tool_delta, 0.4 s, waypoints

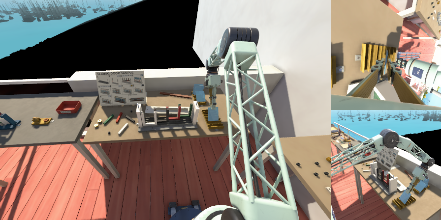R 382 681 751, 4 76 -65, 5 -65 -76, 9. Base. Camera 783, 0 69 72, 100 0 0

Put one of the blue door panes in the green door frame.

R500500500500500500491
